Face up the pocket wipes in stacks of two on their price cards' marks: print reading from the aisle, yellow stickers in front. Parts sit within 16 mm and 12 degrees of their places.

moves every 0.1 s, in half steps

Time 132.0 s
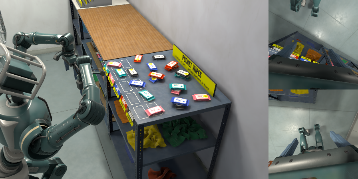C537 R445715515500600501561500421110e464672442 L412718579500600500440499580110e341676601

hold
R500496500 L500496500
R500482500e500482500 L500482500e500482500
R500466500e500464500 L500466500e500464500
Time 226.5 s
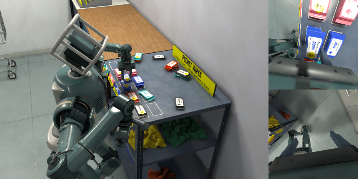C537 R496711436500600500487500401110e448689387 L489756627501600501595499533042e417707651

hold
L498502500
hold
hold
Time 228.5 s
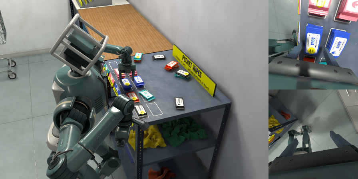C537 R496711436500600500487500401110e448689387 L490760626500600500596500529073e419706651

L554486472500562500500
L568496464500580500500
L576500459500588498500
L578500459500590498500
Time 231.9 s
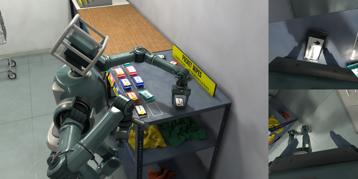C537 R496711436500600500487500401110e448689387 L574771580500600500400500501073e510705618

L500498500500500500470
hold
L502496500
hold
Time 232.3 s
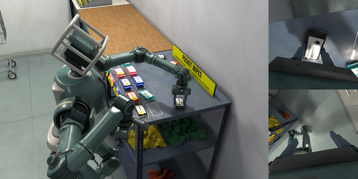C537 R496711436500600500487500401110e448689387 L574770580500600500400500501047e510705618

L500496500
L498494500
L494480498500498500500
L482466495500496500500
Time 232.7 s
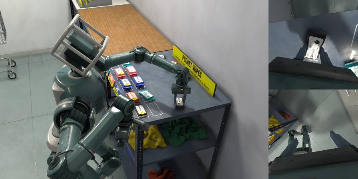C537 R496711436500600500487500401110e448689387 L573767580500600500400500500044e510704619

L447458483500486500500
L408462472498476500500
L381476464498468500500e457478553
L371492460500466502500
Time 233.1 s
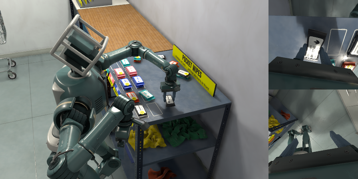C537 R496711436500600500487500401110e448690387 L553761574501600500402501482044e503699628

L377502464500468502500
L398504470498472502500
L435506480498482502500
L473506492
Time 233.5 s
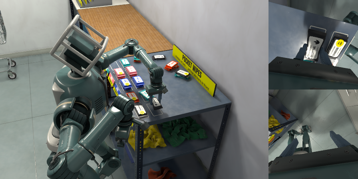C537 R496711436500600500487500401110e448690387 L535761569501600500406501466043e498699634

L494506496
hold
L500500500
hold
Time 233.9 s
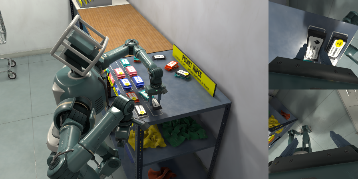C537 R496711436500600500487500401110e448690387 L534762568500600500406500466043e498700634

hold
L500524500
L498544500502498502500
L498542500
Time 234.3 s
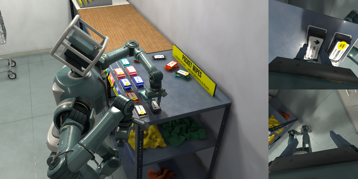C537 R496711436500600500487500401110e448690387 L534768568499600500406500465043e498702633

L500526500
L500514500
hold
hold
hold
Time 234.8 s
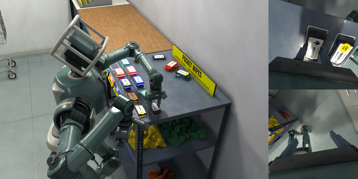C537 R496711436500600500487500401110e448690387 L534770568500600500406500465043e499703633

L500498500500500500530
hold
L500498500
L500494500
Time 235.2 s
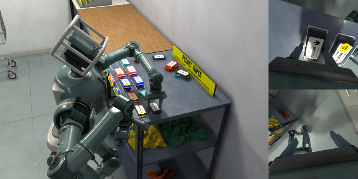C537 R496711436500600500487500401110e448690387 L534770568499600500406500465071e499703633

L500478500
L498464504
L490458525500494498500
L481460551500486498500
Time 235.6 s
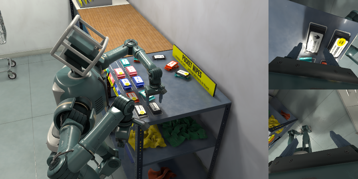C537 R496711436500600500487500401110e448690387 L533762572501600500408501462073e496701635

L469476584498476500500
L463494605498470502500
L465502604500470500500
L470504588500476500500
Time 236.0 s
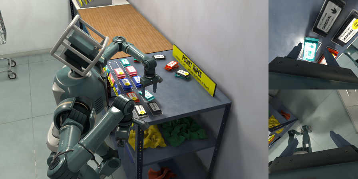C537 R496711436500600500487500401110e448690387 L525761593501600500417500444073e477701648

L479506551500486502500
L491508523
L498504506502498500500
hold
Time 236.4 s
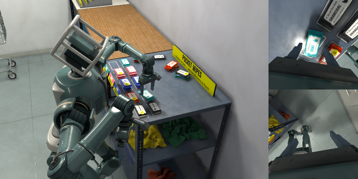C537 R496711436500600500487500401110e448690387 L523762598500600500420500440073e470702651

hold
hold
L498514506
L497528512500500502500
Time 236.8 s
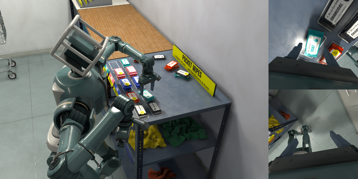C537 R496711436500600500487500401110e448690387 L523763599500600500420500440073e470703651

L497532508
L500528502
L500526500
L500522500
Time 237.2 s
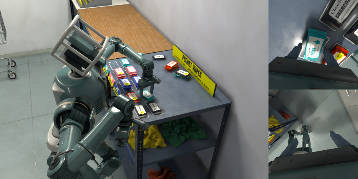C537 R496711436500600500487500401110e448690387 L523769600499600500420500440073e469704651

L500514500
hold
hold
hold
L500498500500500500470
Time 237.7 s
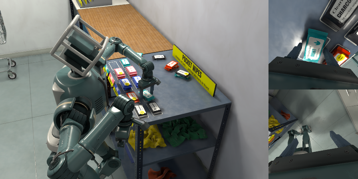C537 R496711436500600500487500401110e448690387 L523771600499600500420500440073e470704651

hold
L500496500
hold
L500498500
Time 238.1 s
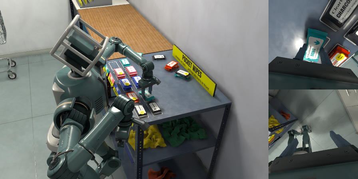C537 R496711436500600500487500401110e448690387 L523770600499600500420500440044e470704651

L500494500
L500480500
L498462504500500498500
L490442525
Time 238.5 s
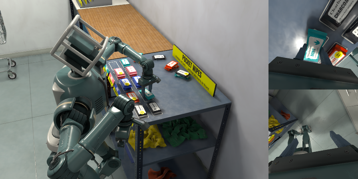C537 R496711436500600500487500401110e448690387 L523766600500600500420500440044e468704652

L481434549500504500500
L469454580500508500500
L461480603500508500500
L457494615500510500500
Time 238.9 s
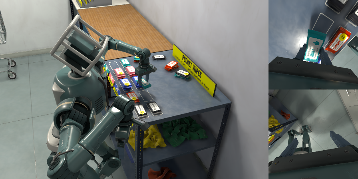C537 R496711436500600500487500401110e448690387 L516756616501600500418500443044e452703655

Re500500500 L457500615500510500500e406516502
L457502613500510500500e420520495
L457502615500510500500
L455502615502510500500
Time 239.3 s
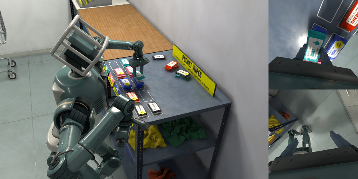C537 R496711436500600500487500401110e448690387 L508756638501600499414500449044e433707655

L455502615502510500500
L457500615502510500500e461510490
L457500615502510500500e476506494
L457500613502510500500e484506495
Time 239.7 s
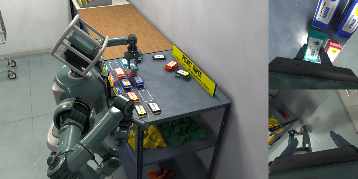C537 R496711436500600500487500401110e448690387 L497756667501600499410500456044e424708653

L457500615502508500500
L457500615502508500500
L457502613502510500500
L462500603502510500500e522500507
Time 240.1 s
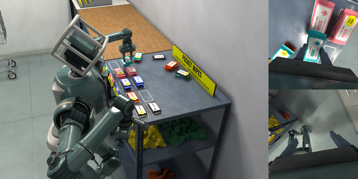C537 R496711436500600500487500401110e448690387 L487756691501600499408500462044e424707653

L471502584502508500500
L483504551
L495504522502502502500
L500502506
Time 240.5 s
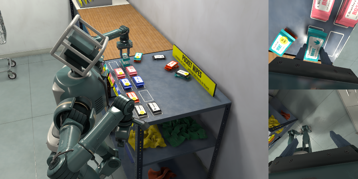C537 R496711436500600500487500401110e448690387 L483757704500600499406500465044e427707654

hold
L502500500
hold
hold
hold
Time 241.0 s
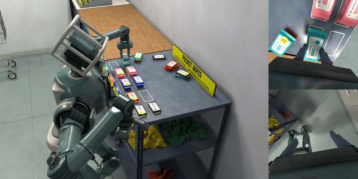C537 R496711436500600500487500401110e448690387 L483757704500600500406500465044e428707654

L502524500
L502546500
L502542500
L502526500
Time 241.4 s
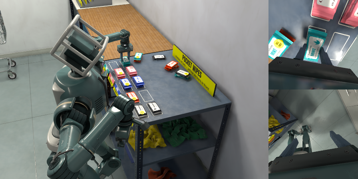C537 R496711436500600500487500401110e448690387 L483764704500600500406500465044e428707654

L500512500
L500504500
hold
hold
L500500500500500500530
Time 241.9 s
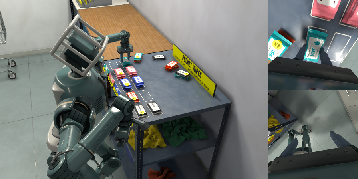C537 R496711436500600500487500401110e448690387 L483766704500600500406500465044e428707654

L500498500
hold
L500494500
L500478500
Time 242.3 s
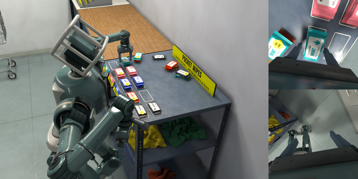C537 R496711436500600500487500401110e448690387 L483765704500600500406500465074e428707654

L504462498502502498500
L525454490502510500500
L553456483504518502500
L586472472506526502500
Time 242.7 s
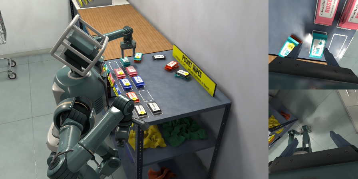C537 R496711436500600500487500401110e448690387 L491756701500600502403501474074e431706654

L608490465508534501500
L622498462508538501500
L622500462508538501500
L622500460510538499500
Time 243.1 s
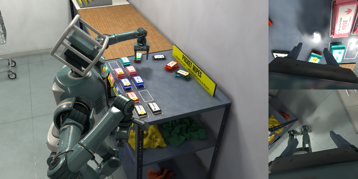C537 R496711436500600500487500401110e448690387 L518755693500600508400500502074e448703655

L618498462510538499500
L608498465508534497500
Re500502500 L590502472508528497500e569490484
L553504485504518500500
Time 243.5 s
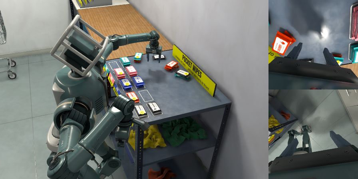C537 R496711436500600500487500401110e448690387 L539756686504599514403500526074e466702652

L524502494502508498500
L504504498
hold
L500500500500500500500
hold
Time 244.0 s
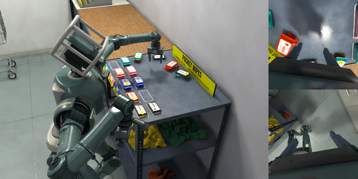C537 R496711436500600500487500401110e448690387 L541756685504599514404500528074e468702652

hold
B498503497
B495508492
B492513486
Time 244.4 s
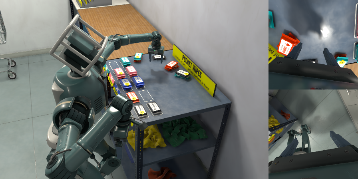C537 R493711437500600500486500401110e446690389 L542756686505599514404500529074e468702653

B488518481
B485524476
B483528471
B481531468
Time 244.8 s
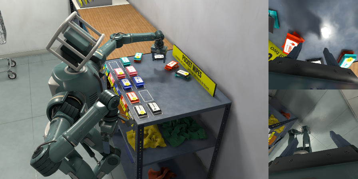C537 R482711442500600500479500402110e431690398 L547756687505599513406500535074e472702660

L500500500 B480534465
B479536463
B478537463
B478536463
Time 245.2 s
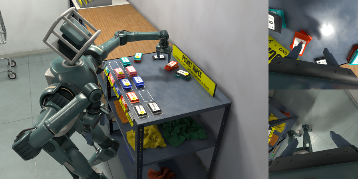C537 R463711455500600500467500406110e409690415 L558756690507599513412500547074e479702670

B479536463
B480534464
B481532467
B482528471
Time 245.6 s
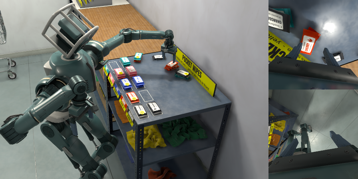C537 R450711465500600500458500409110e390690433 L566756690508599512416500555074e487702680

B485524475
B488520479
B491515484
B494509490
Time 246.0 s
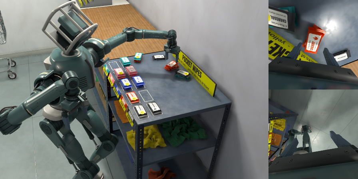C537 R441711473500600500453500412110e379690445 L572756690509599511420500560074e492702685

B497504496
hold
hold
hold
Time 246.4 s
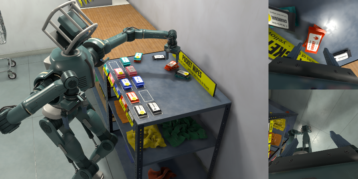C537 R440711474500600500452500412110e378690446 L572756690509599511421500561074e492702685

hold
L502524499e504494498
L504548498
L502546499
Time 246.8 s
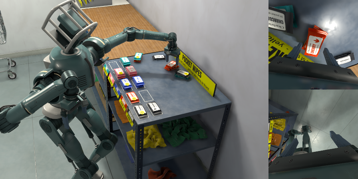C537 R440711474500600500452500412110e377689446 L572762690509599511421500561074e493701685

L500530500
L500512500500500500500
hold
hold
L500498500500500500470
